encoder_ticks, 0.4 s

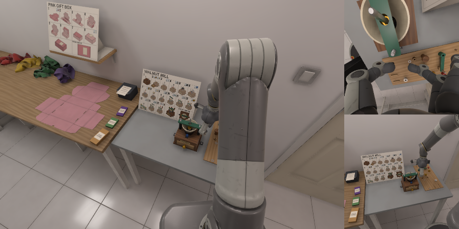R joints 1 34 -10 109 -2 43 14, 571 -81 152, 0 0 -100, 75 -67 0, 30, tips 0 -28 158, 30 122 159, 0 25 160, -30 121 160. Torso joints 812. Base. Camera 18 152 900, 67 -4 -74, -6 -100 0
2061,2436,1937,3290,2028,2542,2204,30,0,-28,158,30,122,159,0,25,160,-30,121,160,812,0,0,2048

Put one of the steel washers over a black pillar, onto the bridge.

2122,2551,1929,3270,2118,2434,2262,30,0,-28,158,30,124,157,0,25,160,-30,124,157,813,0,0,2048
